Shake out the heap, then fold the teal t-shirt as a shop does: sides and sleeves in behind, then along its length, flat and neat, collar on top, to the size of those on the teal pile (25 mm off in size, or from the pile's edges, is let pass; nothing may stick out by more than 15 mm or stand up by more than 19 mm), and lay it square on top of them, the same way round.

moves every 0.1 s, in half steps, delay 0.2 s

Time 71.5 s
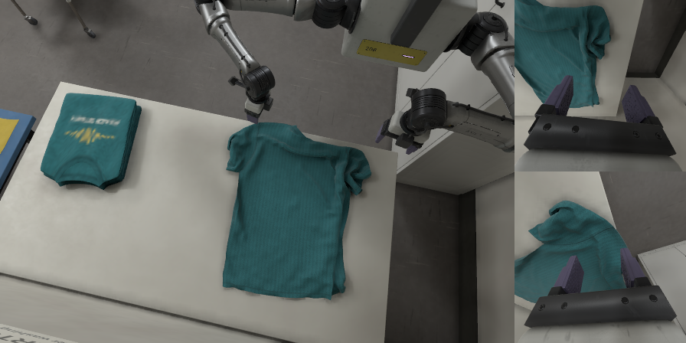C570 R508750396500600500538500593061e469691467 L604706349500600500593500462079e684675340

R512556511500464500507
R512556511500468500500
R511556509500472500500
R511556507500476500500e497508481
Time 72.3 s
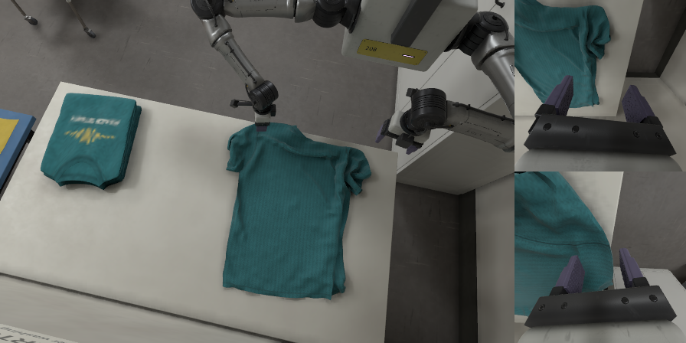C570 R513774400500600500495500600058e468696461 L604706349500600500593500462079e684674340

R501534502500500500496
R500528500
R500518500
R500512500499500498506
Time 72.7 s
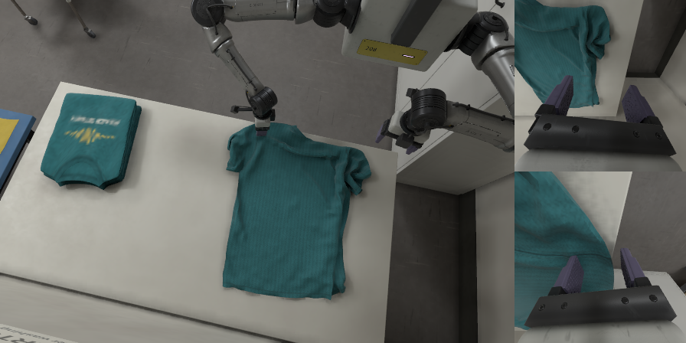C570 R513782400500600500493500600061e469699458 L604706349500600500593500462079e684675340

hold
R500502500500500500500
hold
hold
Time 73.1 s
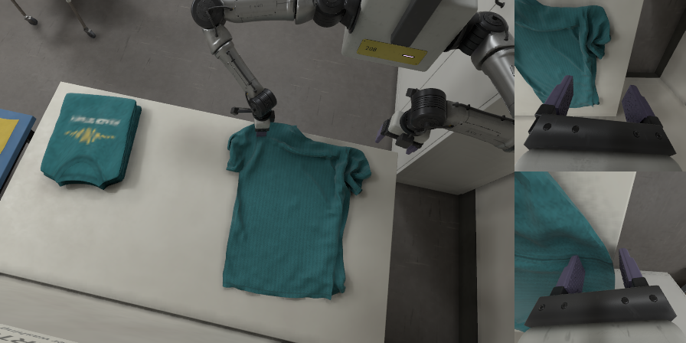C570 R513784400500600500493500600057e469700457 L604706349500600500593500462079e684674340

hold
hold
R500500500500500500490
hold
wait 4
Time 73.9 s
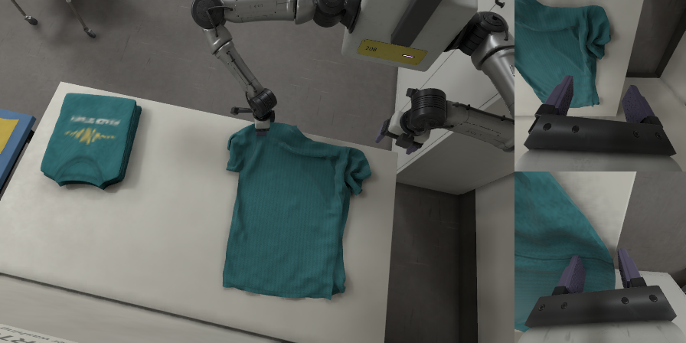C570 R513784400500600499493501600049e469700457 L604706349500600500593500462079e684675340

R498502501501500502490
hold
hold
hold
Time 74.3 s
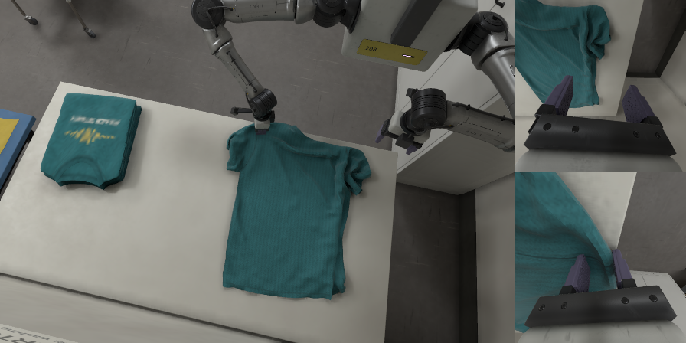C570 R512784400499600500493500600037e469700457 L604706349500600500593500462079e684675340

R501502502500500500491
hold
hold
R501500502502500499500
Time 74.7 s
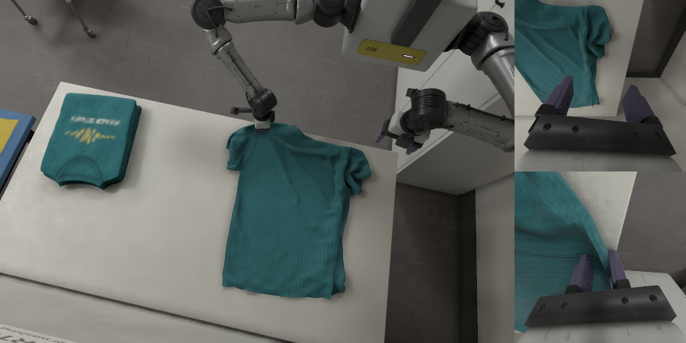C570 R513784400499600500493500600028e469700457 L604706349500600500593500462079e684675340

R501500502502500499490
R500502500
hold
hold
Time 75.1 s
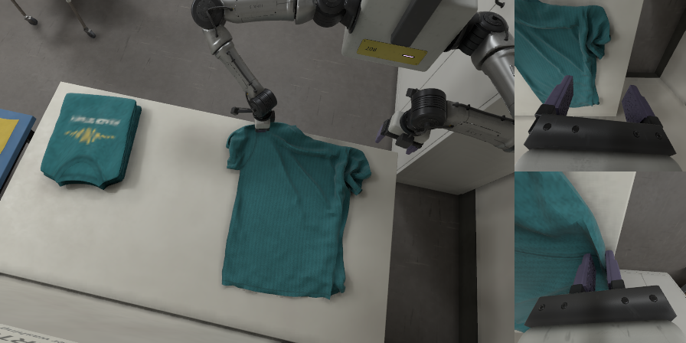C570 R513784400500600500493500600018e469700457 L604706349500600500593500462079e684675340

R498502501500500500491
hold
hold
hold
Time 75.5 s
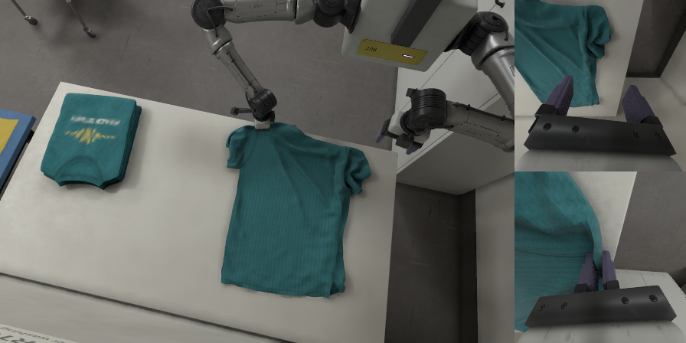C570 R513784400500600500493500600009e469700457 L604706349500600500593500462079e684675340

R500500500500500500495
hold
R500502500
hold
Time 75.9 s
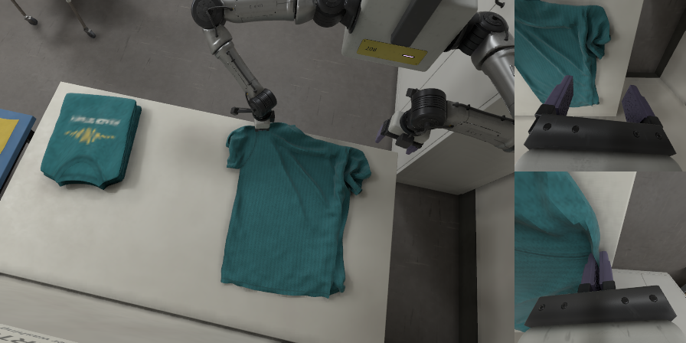C570 R513784400500600500493500600004e469700457 L604706349500600500593500462079e684675340

hold
R500502500500500500490
hold
hold
R500488500 L500498500500502500500
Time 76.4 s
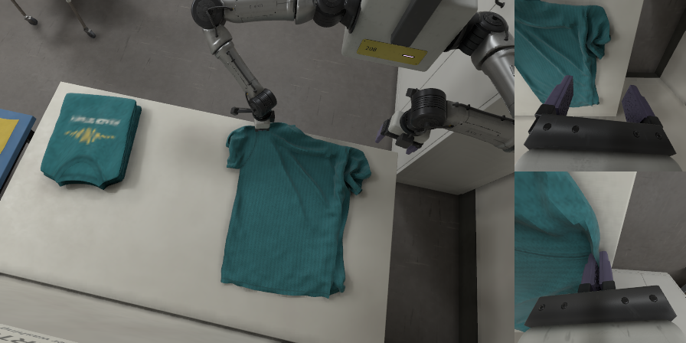C570 R513784400500600500493500600003e469700457 L604706349500600500593500462079e684675340

R500472500 L500498500497504500500
R500448497 L502498499494506502500
R502430496 L502498499493506504500
R502422493 L503498500493508504500
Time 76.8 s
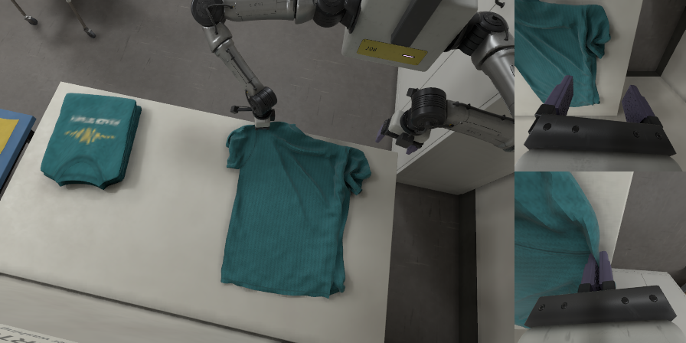C570 R513780400500600500493500600003e469699459 L604705349499600498592500460079e684674340

R502420490 L503498500493510504500
R502418487497502503500 L502498499491512505500
R503416482491504502500 L502498499488512508500
R505414475486504502500 L503498500483514511500
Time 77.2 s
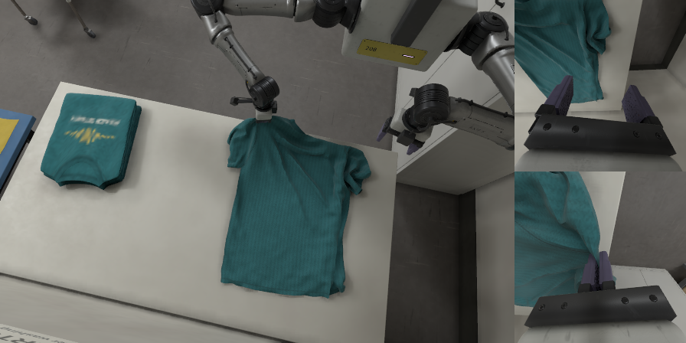C570 R513763398500600499493501600003e468695463 L604705349496600493589500455079e685674340

R507414468484504503500 L503498500483516514503
R509414458484504503500 L503498500485518513500
R511412451483504501500 L502498499485518513500
R510410447481504503500 L501498502483518514496
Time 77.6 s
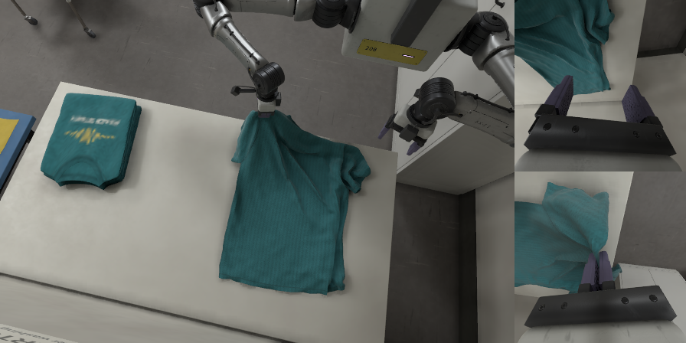C570 R514745392497599489496511599003e468691464 L605705349486598483583502445079e689675340

R510412444483504504500 L503498503483518514494
R512412443483504504500 L503498503483518514500
R513410441481504503500 L501498502483518514493
R513408441481504503500e505462451 L501498502483516514500
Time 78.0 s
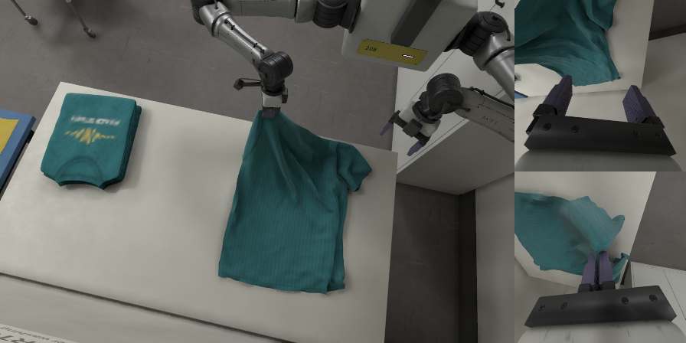C570 R517726381495597477499523597003e468689457 L605704349474593474575502434082e695676341

R512408443483504501500 L500498503485516513500
R510408447481504503500 L498498504485518513500
R511410451481504503500 L497496503486518515500
R509410455481504503500 L498498501489514515500
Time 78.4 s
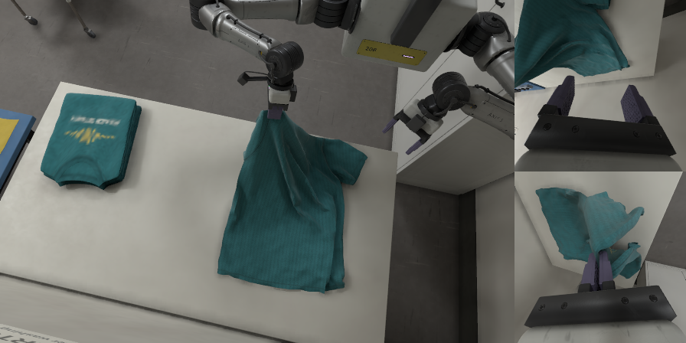C570 R519706369492593464501536593003e469683445 L605704349461586467566501425075e700679342

R509410458482506500500 L498500504490512513503
R509410458483506499500 L497502505492512515500
R509410458483506499500 L495500504493512514497
R509410458482506500500e517462464 L495500504493512514500
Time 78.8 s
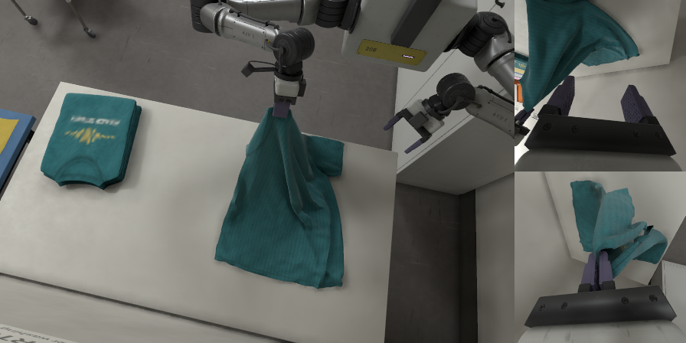C570 R521686359490588453504548588003e471677436 L605703350449578465557501418075e705683343

R509410461482504500500e520458468 L495502504493512514500
R509410461482504500500e521460466 L494504505493510514500
R509410461482506500500e524462464 L493504504493512514497
R509408461482506500500e525462465 L493502504493512514500
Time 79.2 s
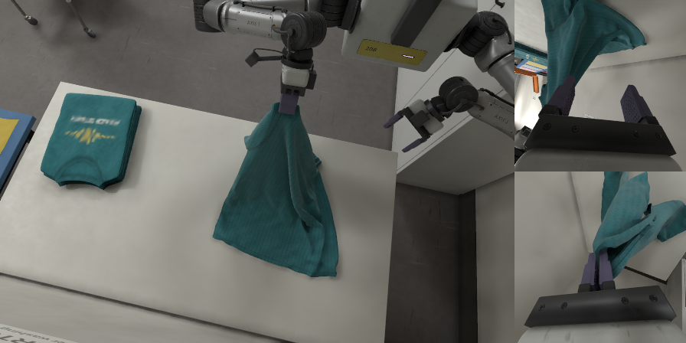C570 R523670352489582444507557582003e475669428 L604703351439572466550502414075e709687344

R509408464482506500500e527460469 L493504504492512512500
R509408464482506500500e528458471 L491504505492512512500
R507412465483506501500e529460473 L490506506493512514500
R507418468484504500500e529464475 L492504506493510514503
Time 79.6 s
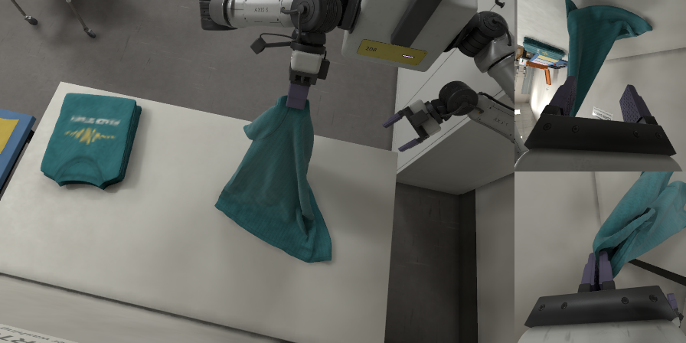C570 R525648342486573434511568573003e481660420 L602704352429563468542501409072e712692345

R506430474486504499500e526468481 L494504505493508511500
R506448482489504499500 L494502502497506508500
R504468489493502501500 L496504501498504504500
R500486494496500501500 L498502501498502501496
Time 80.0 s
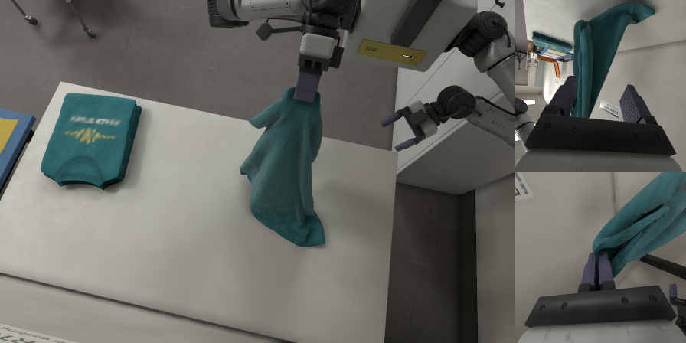C570 R526632336484566427514575565003e487652415 L601705353422555470535500406072e714697347

L500500500
hold
hold
L500500500
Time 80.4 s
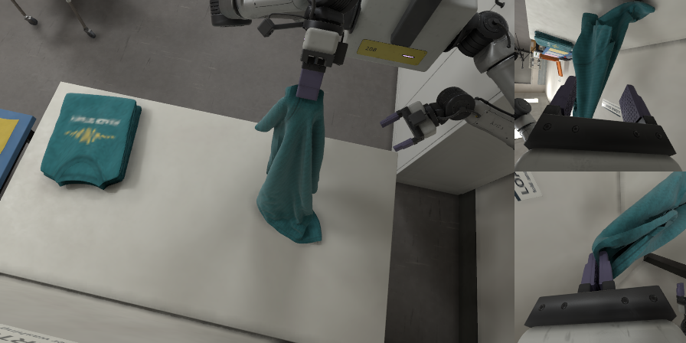C570 R527629335483564425514576563003e488650414 L600705353420553471534500406070e714698347

hold
hold
hold
hold
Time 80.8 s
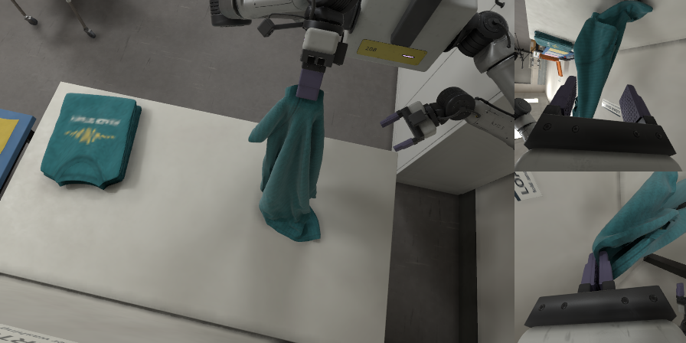C570 R527629335483564425514576563003e488650414 L600705353421553471534500406070e714698347

hold
hold
hold
hold
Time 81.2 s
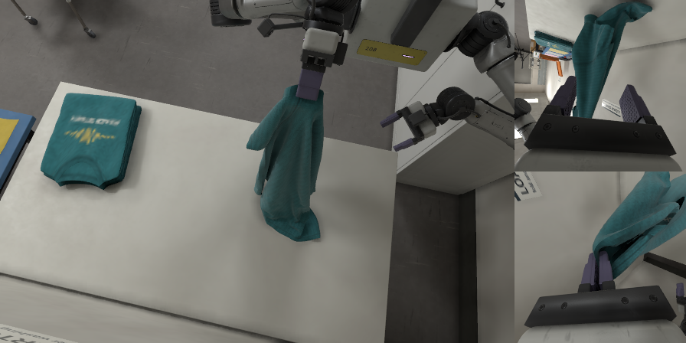C570 R527629335483564425514576563003e488650414 L600705353421553471534500406070e714698347

hold
hold
hold
hold
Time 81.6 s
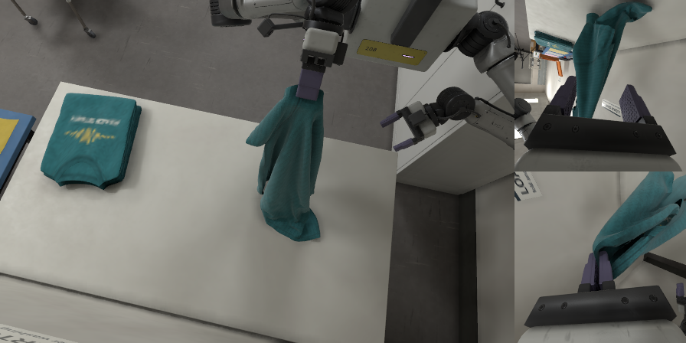C570 R527629335483564425514576563003e488650414 L600705353421553471534500406070e714698347

hold
hold
hold
hold
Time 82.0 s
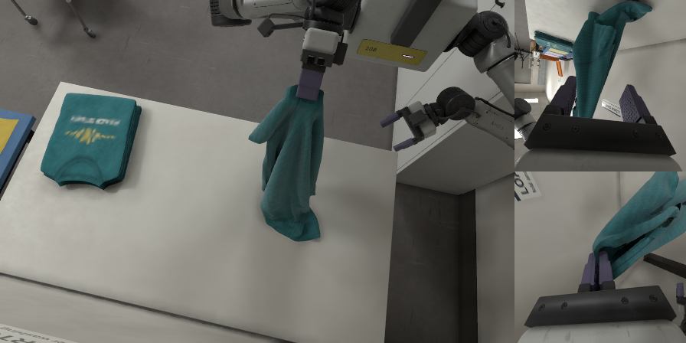C570 R527629335483564425514576563003e488650414 L600705353421553471534500406070e714698347

hold
hold
hold
hold
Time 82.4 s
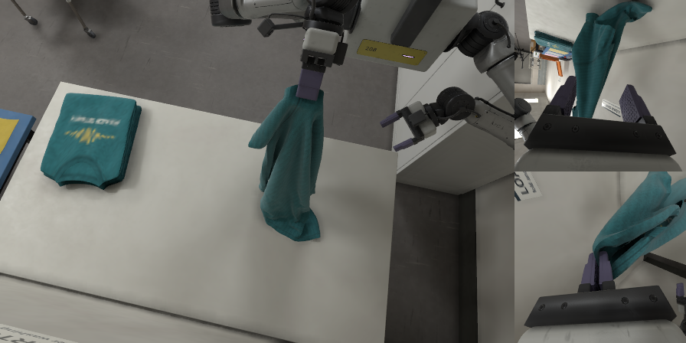C570 R527629335483564425514576563003e488650414 L600705353421553471534500406070e714698347

hold
hold
hold
hold
hold
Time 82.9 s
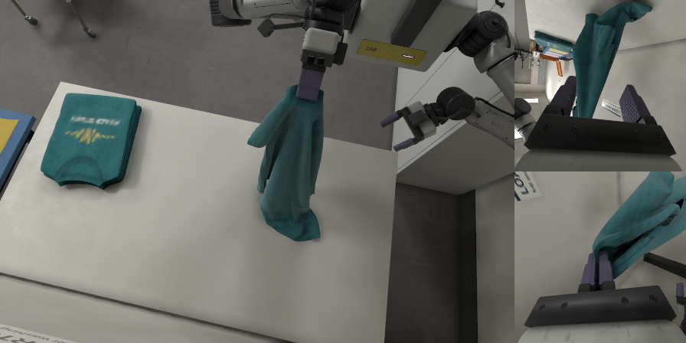C570 R527629335483564425514576563003e488650414 L600705353421553471534500406070e714698347

hold
hold
hold
hold
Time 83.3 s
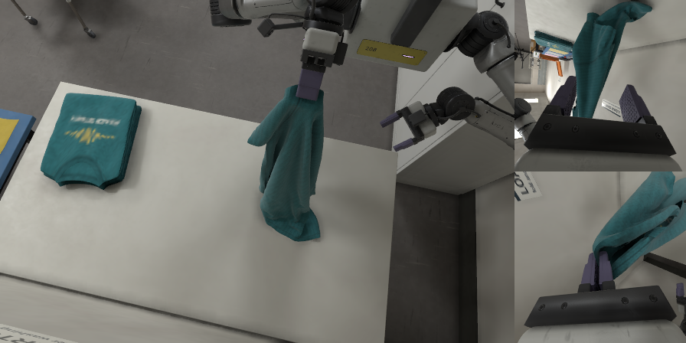C570 R527629335483564425514576563003e488650414 L600705353421553471534500406070e714698347

hold
hold
hold
hold
hold
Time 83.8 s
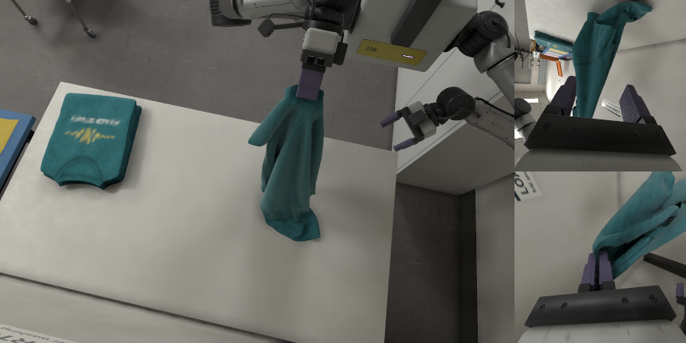C570 R527629335483564425514576563003e488650414 L600705353421553471534500406070e714698347

hold
hold
hold
hold
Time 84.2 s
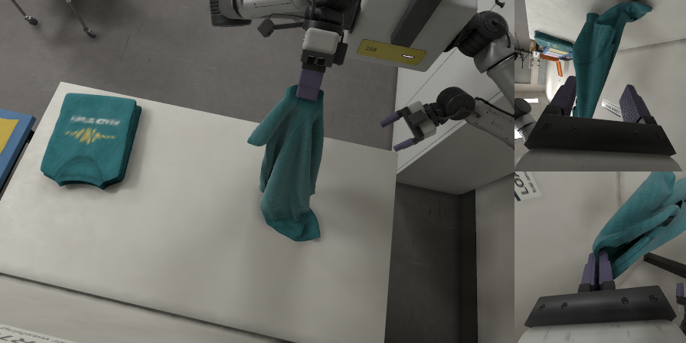C570 R527629335483564425514576563003e488650414 L600705353421553471534500406070e714698347

hold
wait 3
R500490497497504500500 L494498500501496502500
R499480493496508501500 L487496500500492503500
R497464487493514504500 L477492501498488501500
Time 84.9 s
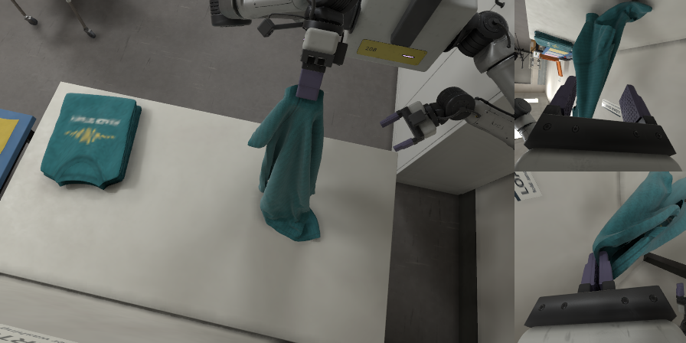C570 R527629335483564425514577563003e488650414 L600705353421553471534500406070e714698347

R496452483491518505500 L469488503497484503500
R497448481490520503500 L467486502498482504500
R496452483490522503500 L467488502498480504500
R496454483490522503500 L466488500498480504500e436490484
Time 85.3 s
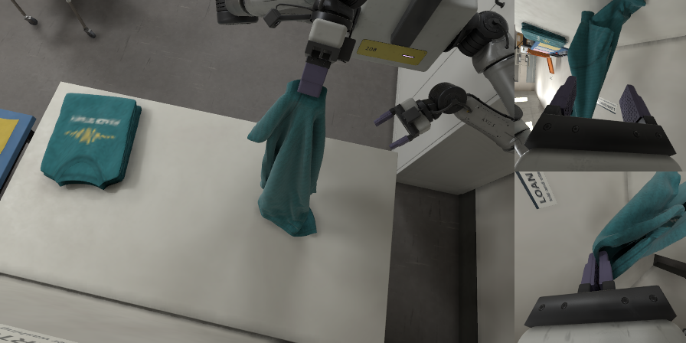C570 R526621332474560425518580557003e492646411 L595704354423551463543500410070e707698344

R497456484490522506500 L466488500497480503500
R497460484490520506500 L467488499498480501500
R497464484488520505500 L470490499500482503500
R497470487490522503500 L470490499498482504500
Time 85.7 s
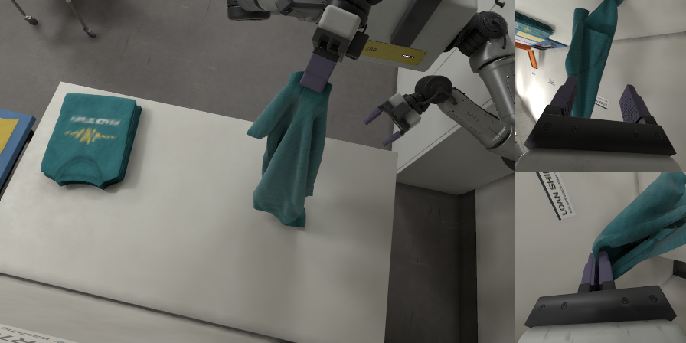C570 R525611328460554426524584548003e499640408 L588701354428549451556500417070e694697340

R498478488491522505500 L469490498497480503500
R497482490493524504500 L469490498498480501500
R497486490496528501500 L469492498498482501500
R498490491498530501500e539476488 L472492498500484500500
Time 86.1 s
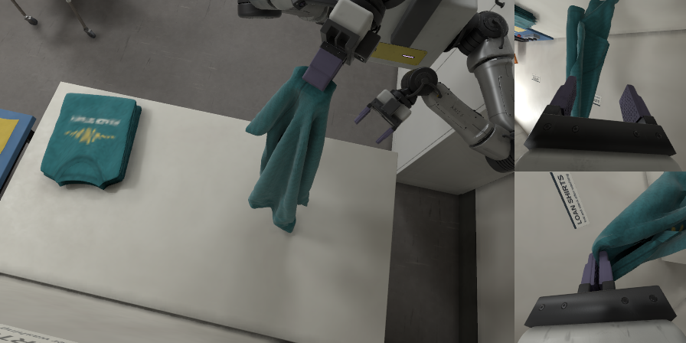C570 R525605326447548430528588538003e506635405 L581699353435547441567500426070e681696339

R499490493500530500500e539476488 L472492498500484500500
R498490494500530500500e541480486 L471492496500484500500
R498492494500532500500e545478488 L469492495500484500500
R498492494498532501500e546474492 L471492493500482500500
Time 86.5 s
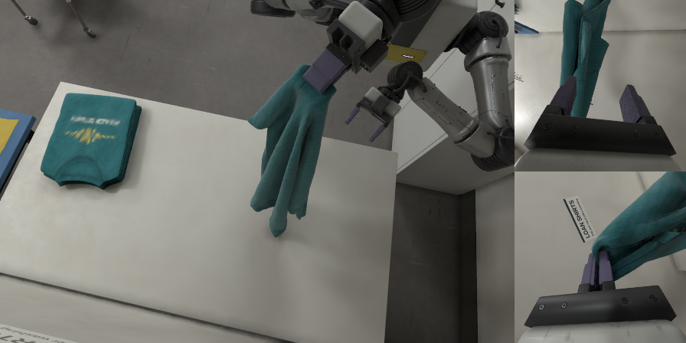C570 R524603324433547443536588531003e513631402 L575697353442547433576500435070e669694339

R499490496498530501500e550472494 L471492493500482500500
R498494494500530500500e553476491 L471492493500484500500
R499494496500530500500 L472492492500484500500
R500494497500530500500 L471492491500484500500
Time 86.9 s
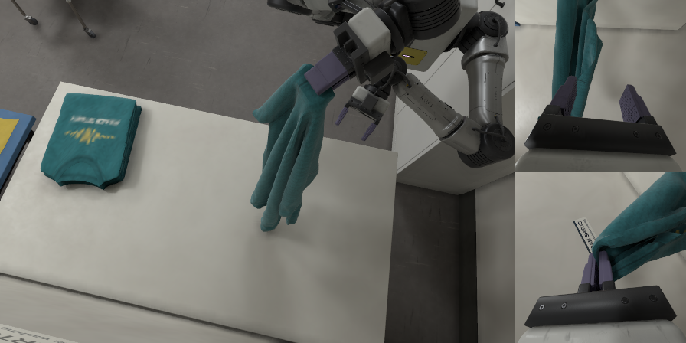C570 R523602323421547460542588521003e523625400 L569696351452547426584500445070e658691340

R500496497500532500500 L471494491500484500500
R500496497498532501500 L471494491500482500500
R502496496498530501500e569500476 L472494489500482500500e459484514
R500498497500528500500 L474494491500484500500e466478513
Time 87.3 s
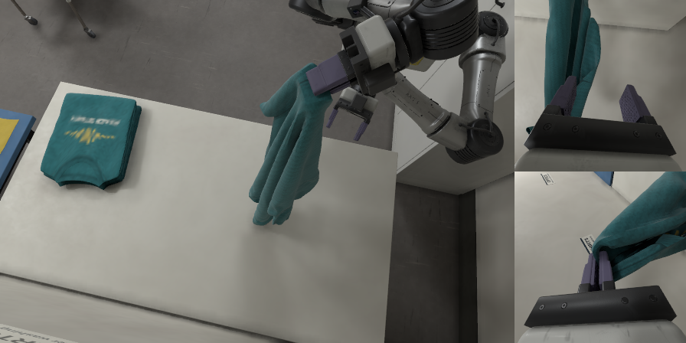C570 R523601322414547479546588511003e535624396 L562694349461547421590501456070e649689343

R502496499500526500500e579512469 L477494491500486500500e472474511
R500498497500522500500 L481496493500490500500e478476511
R503498500498516501500e598540461 L486496493500492500500e484476509
R503498503500510503500e576534472 L492496497498494501500e490476506
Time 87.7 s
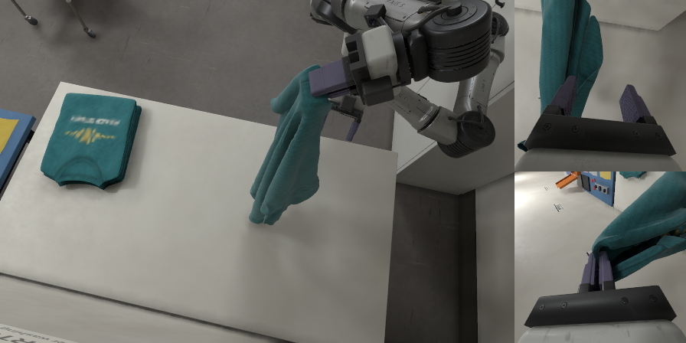C570 R523600321412548497548588502003e550625390 L557693347470548417594500467070e641685345

R503502503 L495500497e495480504
Re515508495
hold
hold
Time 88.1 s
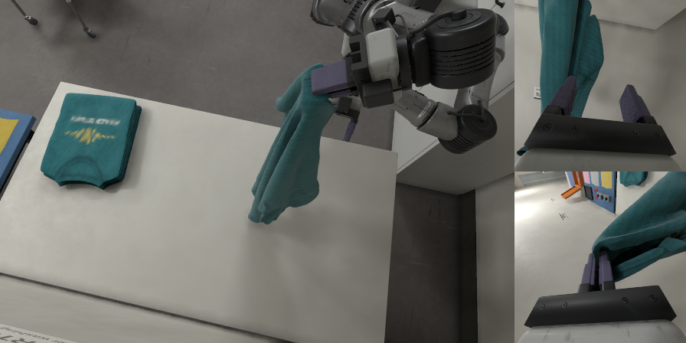C570 R523600322412547502547588499003e564630384 L555693346473547416595501470070e639680347

hold
hold
hold
hold
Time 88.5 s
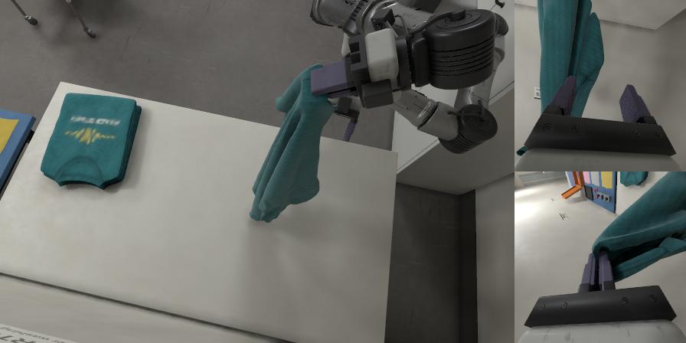C570 R523600322412547502547588499003e565631384 L555693346473547416595501470070e639680347

hold
hold
hold
hold
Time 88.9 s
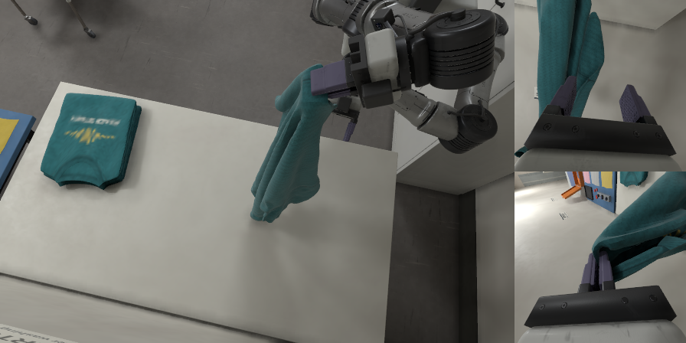C570 R523600322412547502547588499003e565631384 L555693346473547416595501470070e639680347

hold
hold
hold
hold
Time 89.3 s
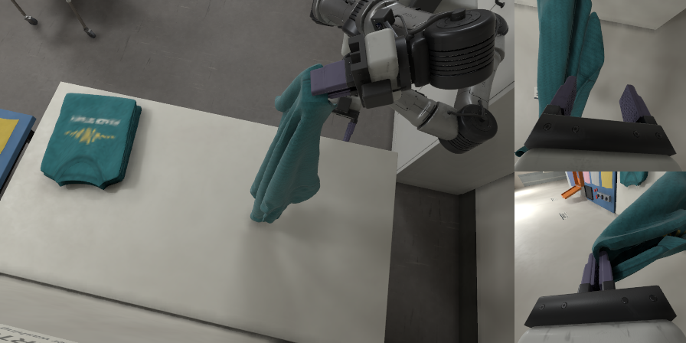C570 R523600322412547502547588499003e565631384 L555693346473547416595501470070e639680347

hold
hold
hold
hold
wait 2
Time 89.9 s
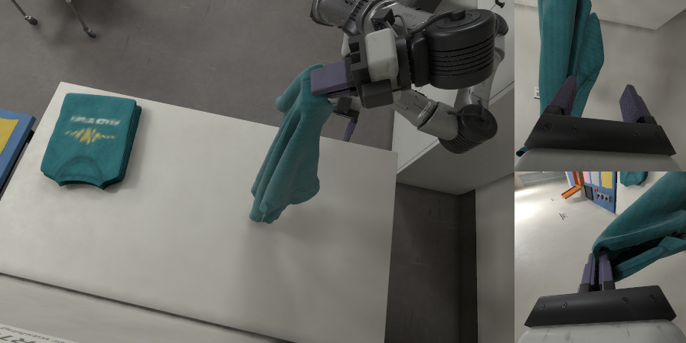C570 R523600322412547502547588499003e565631384 L555693346473547416595501470070e639680347

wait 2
L489496496497494500503e488486508
L478492493494490500494e476472515
Re504502499 L464490483490484501500e462454527
L458488470484480503489e452456533
L458488460481476503500e449476533
